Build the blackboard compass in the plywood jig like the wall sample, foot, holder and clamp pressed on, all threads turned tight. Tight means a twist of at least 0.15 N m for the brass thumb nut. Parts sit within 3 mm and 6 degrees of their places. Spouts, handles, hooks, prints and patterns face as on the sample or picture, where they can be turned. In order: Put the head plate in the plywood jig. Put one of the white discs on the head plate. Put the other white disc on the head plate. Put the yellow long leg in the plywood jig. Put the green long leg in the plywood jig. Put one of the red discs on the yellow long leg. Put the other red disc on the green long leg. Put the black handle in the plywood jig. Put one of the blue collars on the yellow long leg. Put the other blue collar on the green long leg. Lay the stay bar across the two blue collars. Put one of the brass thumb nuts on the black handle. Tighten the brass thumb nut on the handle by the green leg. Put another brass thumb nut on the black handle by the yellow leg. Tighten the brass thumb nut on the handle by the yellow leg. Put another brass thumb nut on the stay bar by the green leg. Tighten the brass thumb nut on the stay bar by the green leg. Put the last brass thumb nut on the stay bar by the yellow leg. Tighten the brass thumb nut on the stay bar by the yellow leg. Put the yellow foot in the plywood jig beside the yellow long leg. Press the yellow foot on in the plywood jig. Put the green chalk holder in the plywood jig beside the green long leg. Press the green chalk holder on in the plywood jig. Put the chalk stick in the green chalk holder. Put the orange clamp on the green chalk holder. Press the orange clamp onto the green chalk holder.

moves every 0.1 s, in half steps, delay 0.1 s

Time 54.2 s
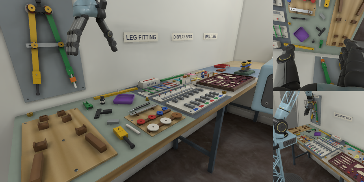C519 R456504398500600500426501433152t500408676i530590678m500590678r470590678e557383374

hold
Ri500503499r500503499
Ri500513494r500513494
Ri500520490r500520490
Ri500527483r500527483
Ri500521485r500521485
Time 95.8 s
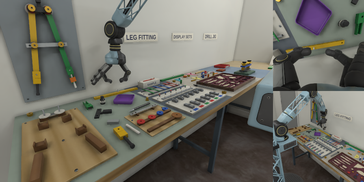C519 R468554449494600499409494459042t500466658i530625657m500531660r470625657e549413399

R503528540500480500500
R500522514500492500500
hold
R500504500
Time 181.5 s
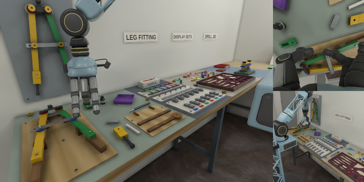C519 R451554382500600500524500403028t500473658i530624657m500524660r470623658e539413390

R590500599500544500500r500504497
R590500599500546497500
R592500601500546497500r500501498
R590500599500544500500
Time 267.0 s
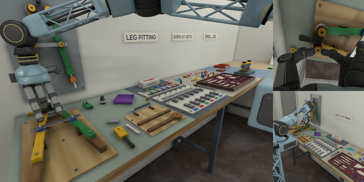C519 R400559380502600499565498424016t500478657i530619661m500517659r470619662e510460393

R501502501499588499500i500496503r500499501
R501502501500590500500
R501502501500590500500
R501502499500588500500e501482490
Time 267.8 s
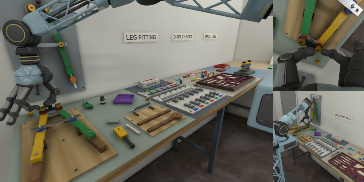C519 R400559380499600498446498416016t500478657i530614666m500517659r470618663e510451387

R501502499499590499500e497484483
R501502499500592500500
R501502499500592500500
R501502499500592500500
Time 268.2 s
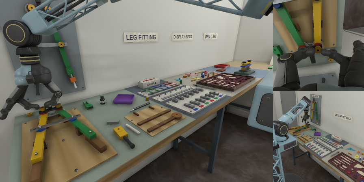C519 R400559380498600499406498465016t500478657i530614666m500517659r470618663e509447383

R500502497500592500500
R500502497500592500500e493486473
R500502497500592500500
R500502497499592499500
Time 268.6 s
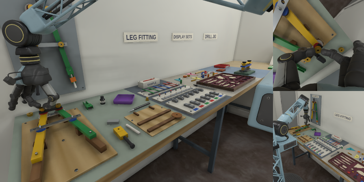C519 R400559380497600501405497530016t500478657i530614666m500517659r470618663e508443377

R500502497500592500500
R504502507500596500500m500494498
R504502504500598500500t500502499i500498501r500502499
R503502500500598500500t500503499i500496502m500493498r500499501e488494469
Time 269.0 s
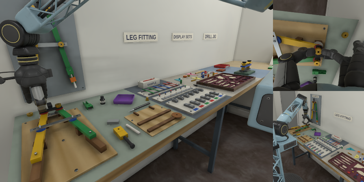C519 R400559380498600502443497582016t500479657i530614666m500518660r470617664e505441370

R503502500500598500500i500498501m500492497r500498501
R504504501500596500500i500499501r500497502
R503504500500596500500t500504498i500497502m500491496r500496502
R504504499500596497500t500505498i500496503m500490496r500494504e490502473
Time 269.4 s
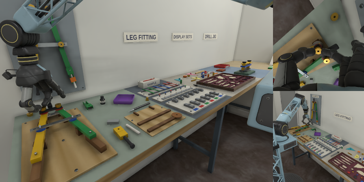C519 R400559380500600502509498600016t500479657i530609669m500518660r470615665e503439364

R503504497499596499500t500506497i500496503m500489495r500492505
R503504497500596500500i500495503r500492505
R503504497501596499500t500507497m500488494r500493504
R501504496500596497500m500487494r500493504
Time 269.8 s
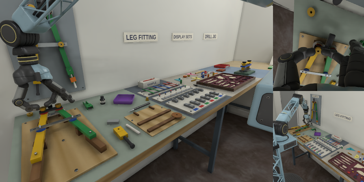C519 R401559381501600502571498571016t500479657i530604672m500518660r470607670e501439358

R501504496499584499500t500508496i500496502m500486493r500494503
R501504496500550500500i500496502r500494503
hold
Ri500496502r500496502
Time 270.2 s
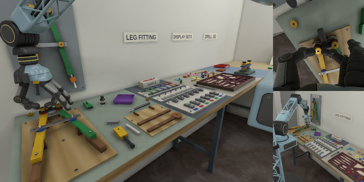C519 R401559381502600501598498521016t500479657i530599675m500518660r470598675e500440353

hold
Rt500505498i500498501m500491496r500499500
R501504496500496500500t500501499i500501499m500498499r500501499
R501504496500494500500t500499500i500502499m500501500r500502499
R501504496499488499500
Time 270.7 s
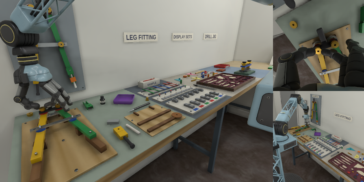C519 R401559381502600501598498521016t500479657i530596676m500518660r470596676e500439353

R500502497499474499500t500498500m500501500
R500498500500444500500t500498500m500502500e506500523
R501492499501416501500t500496500m500504500
R503490497500404500500m500505500
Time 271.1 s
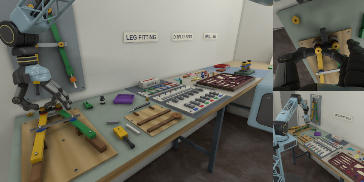C519 R401559380503600501591497541019t500477657i530598675m500520660r470597675e500440355

R504492493500402500500i500509495r500509495
R510494484500400500500i500516490m500502500r500518490
R519496477500398500500t500499501i500516490r500520488
R524496470500398500500i500515489r500515489e524474527
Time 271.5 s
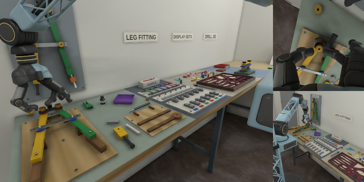C519 R402558379501600503543497590026t500475657i530606670m500524660r470607670e503437360

R521500473500398500500i500511491r500508493e523482534
R515500481500398500500i500508494r500505496
R507500493500402500500i500505496r500508493
R500500500500404500500
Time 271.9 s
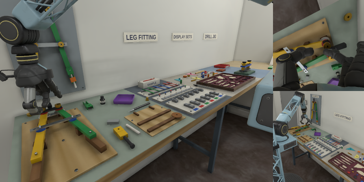C519 R406558373499600503472497596027t500474658i530623659m500524660r470618663e507433365

R497500503499406499500r500504496
R499500501499406499500i500503498
R497500506500408500500r500502498e510520544
R489500514499412501500i500502498r500503497
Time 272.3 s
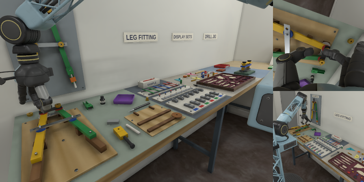C519 R405558373498600502413497549027t500474658i530623658m500524660r470622660e510436375

R482500527500416500500r500505496
R481500526500416500500
R483502520500416500500r500502498e500542537
R488500519500416500500e503544540
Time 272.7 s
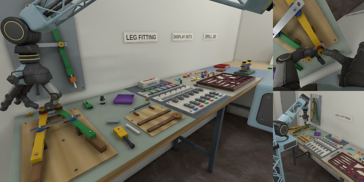C519 R402558377498600500400498497027t500474658i530625657m500524660r470625657e510442380

R492500514500414500500
R496500504500412500500
R499498499500410500500
R501500501501410501500
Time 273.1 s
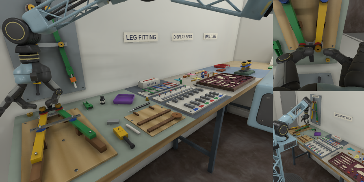C519 R400558380498600498420498440027t500474658i530625657m500524660r470625657e510450387

R501500501500410500500e505526521
R501500499500410500500
R500502500500410500500
R500500500500410500500
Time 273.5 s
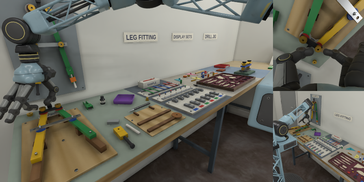C519 R400558380500600498473498404027t500474658i530625657m500524660r470625657e511454391

R500500500500410500500
R500500500500410500500e502524513
R501502499500410500500
R501506501500410500500
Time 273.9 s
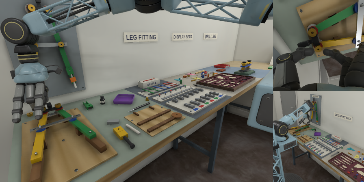C519 R400558380501600498537497407027t500474658i530625657m500524660r470625657e511458393

R500508500501410501500
R500508500500410500500e504540518
R500508500500416500500e505564530
R500506503500446500500e506552525
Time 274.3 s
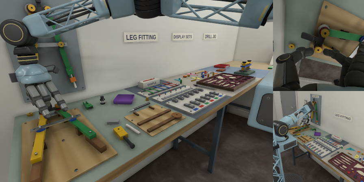C519 R401559380502600499585497448027t500474658i530625657m500524660r470625657e511464395

R500502500
hold
hold
R501500501500500500500
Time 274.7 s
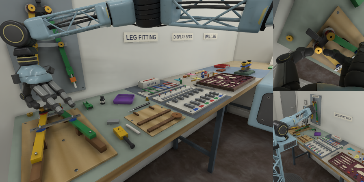C519 R400560380503600500595497470027t500474658i530625657m500524660r470625657e511470398

hold
Rt500504500m500496500
R500500500500504500500t500505500m500495500
R500500500500506500500m500495500
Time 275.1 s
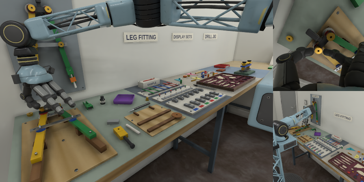C519 R401560380503600500595497470026t500474658i530625657m500523660r470625657e511470398

R500500500500508500500t500504500m500495500
R500500500500514500500m500499500
R500500500500522500500t500501499i500498502m500496498r500498502
R500500500500542500500t500503497i500493506m500491495r500493506e500480492
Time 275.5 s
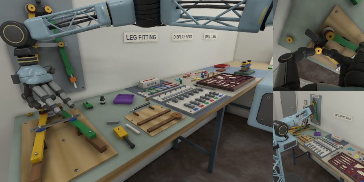C519 R401560380503600499593497464018t500479658i530625657m500520661r470625657e511470398

R500500500500570500500t500506496i500493506m500486493r500493506e495446473
R500500500500590500500i500492506m500488494r500492506e491422455
R500498500500594500500t500505498i500492506m500491497r500492506e487416442
R500500500500592500500i500492506r500492506e489434448
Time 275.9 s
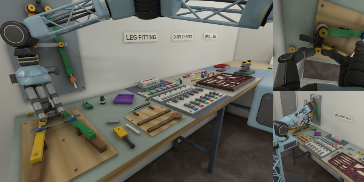C519 R401560380502600499569498427015t500479657i530618663m500517659r470618663e510461393

R500500500500590500500t500504498i500492505m500493497r500492505
R500500500499590499500t500502499i500495503m500497499r500496503
R500500500499590499500i500499500r500499500
R500502500500590500500i500503498r500502498
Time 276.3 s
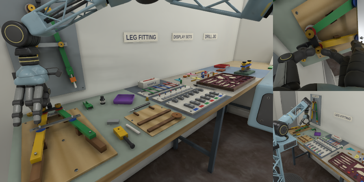C519 R400560380501600498510498401015t500479657i530608670m500517660r470608669e508451385

R500500500500590500500
R500500500500590500500i500503498r500504498
R500502500500590500500i500503498r500503498
R500502500500592500500
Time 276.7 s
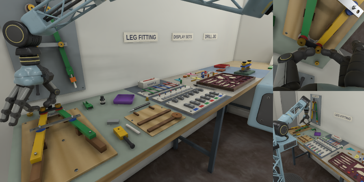C519 R400560380499600498448498415016t500479657i530611668m500517660r470611667e508446380

R500502500500592500500t500503499m500496499
R501502501500594500500
R500502500500594500500e494486475
R500502500500594500500
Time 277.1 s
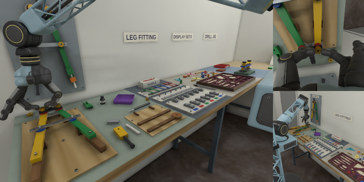C519 R400560380498600499404497473016t500479657i530613666m500517660r470612666e506441373

R500502500500594500500
R500502500500594500500
R500502500500594500500
R500502500500594500500
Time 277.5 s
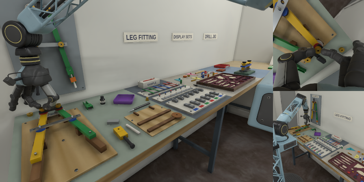C519 R400560380498600501408497539016t500479657i530613666m500517660r470613666e505439366

R500502500500594500500
R501504504500596500500
R501504504500596500500
R501504501499596499500
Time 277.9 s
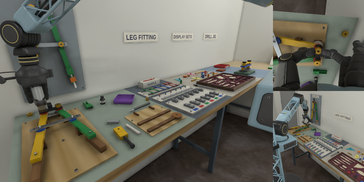C519 R400560380498600502453497588016t500479657i530613666m500518660r470612666e502438359

R503504503499596499500e490506473
R503504503500598500500
R503504503501598499500
R503504500501598499500
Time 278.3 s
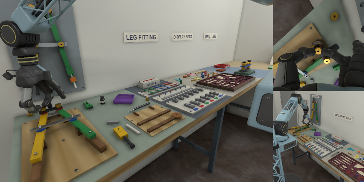C519 R400560380500600502511498599016t500479657i530612666m500518660r470612666e501438354

R503504500500598500500
R503504500500600500500
R503504500499600499500
R501506499499598499500
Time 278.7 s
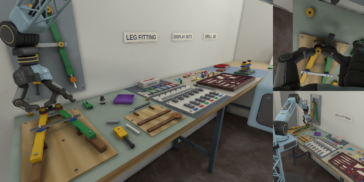C519 R401559381501600502573498568016t500479657i530613666m500518660r470612666e498439348

R501506499500590500500e493508482
R501504499500558500500
R500504500500524500500
Rm500494497r500501500
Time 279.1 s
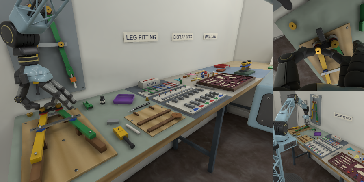C519 R401559381502600500599498514016t500479657i530613666m500518660r470612666e497441344

hold
Rt500502499m500496498
R500504497499496499500t500501500m500498500r500499500
R500504497499494499500t500499500m500500501
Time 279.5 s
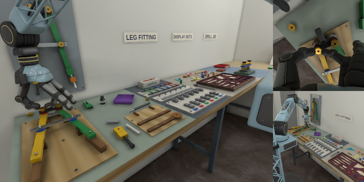C519 R401560381502600500599498512016t500479657i530613666m500518660r470614666e497441344

R500504497500490500500m500501500
R500502497500480500500t500498500
R500498500500450500500t500498500m500502500
R500496500500422500500t500496500m500504500
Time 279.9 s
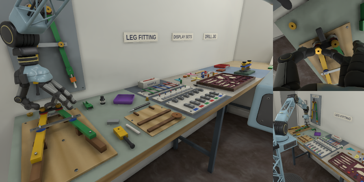C519 R401560380502600500597498523018t500478657i530613666m500519660r470612666e497441345

R501492501500406500500m500505500
R503492497500404500500i500504497r500504498
R507494493500404500500i500508494m500502500r500508495
R515496481501402501500i500509493r500508494
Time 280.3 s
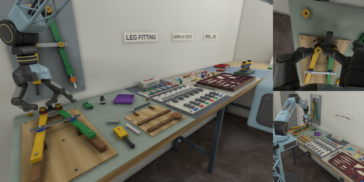C519 R401559380502600502569497572026t500475657i530613666m500524660r470614665e499439348

R521496470501400501500t500499501i500507494r500506495
R522498469500400500500i500505496r500504497
R519498474500400500500r500505496
R513500484500402500500r500502498e519486538
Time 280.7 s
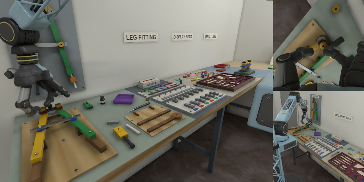C519 R404558375500600503506497600027t500474658i530623658m500524660r470622659e503433352

R506498491500404500500r500501499
R501500499499406499500r500501499
R501500501499404499500
R499500501500404500500
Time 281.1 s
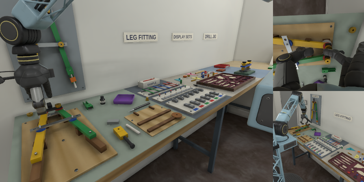C519 R406558373498600503440497580028t500473658i530625657m500524660r470623659e506431359

R493500510500408500500
R483500520500410500500
R479500527500412500500
R482500527499412501500
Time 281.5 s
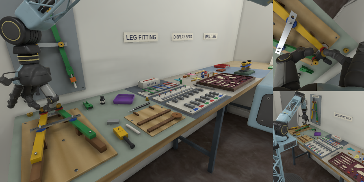C519 R403558376498600501402498517028t500473658i530625657m500524660r470623658e507436369

R483500523499412501500
R489500517500412500500
R493500507500410500500
R497500503500408500500e506526534
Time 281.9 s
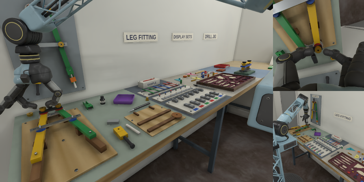C519 R401558380498600499407497463028t500473658i530625657m500524660r470623658e508441375

R499500501501408501500
R501500501501410501500
R500500497500408500500
R501500501500408500500
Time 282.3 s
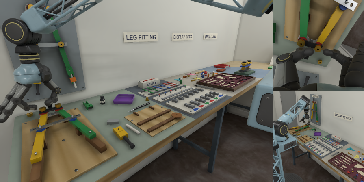C519 R400558380499600498456498410028t500473658i530625657m500524660r470623658e509447382

R501502501500408500500
R501498499500410500500e503524523
R500500500500410500500e503534528
R499502501500408500500
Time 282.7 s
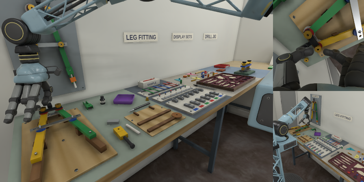C519 R401558380500600497513497401028t500473658i530625657m500524660r470623658e509450386

R501506499500408500500e502536524
R500506497500408500500e506556537
R503510500500404500500e509580551
R500510503500404500500e512590548
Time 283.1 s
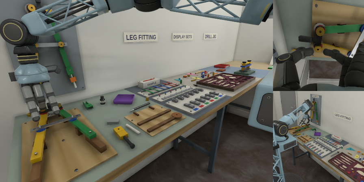C519 R400559379502600498571497430028t500473658i530625657m500524660r470623658e510459392

R500506500501434501500e507566532
R500504500501472501500
hold
hold
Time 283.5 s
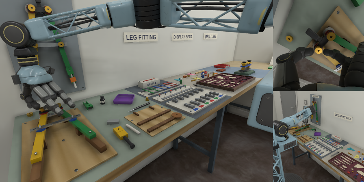C519 R401560380503600499595497470028t500473658i530625657m500524660r470623658e511472399

R500500500500504500500t500501500m500499500
Rt500505500m500496500
R500498500500506500500m500495500
R500500500500510500500t500504500m500495500
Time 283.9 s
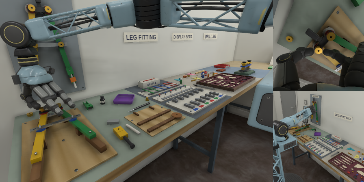C519 R401560380502600500595498469023t500476658i530625657m500522660r470623658e511471399

R500500500500518500500t500503500m500495500
R500500500500530500500t500498500m500499500
R500500500499552499500t500501498i500499501m500495497r500500499e496464482
R501500499499574499500t500504497i500495504m500490495r500496503e492432465
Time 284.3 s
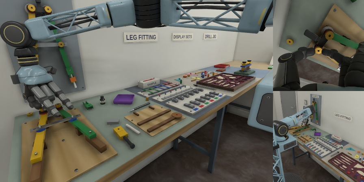C519 R400560380502600499590498457019t500478658i530625657m500520661r470623658e511471398

R500496500500588500500t500507496i500492507m500488494r500493506e494430463
R499498501500590500500i500493506r500493505
R499500501500590500500t500508497i500492506m500490496r500495504
R499500501500590500500i500492506m500489496r500496503
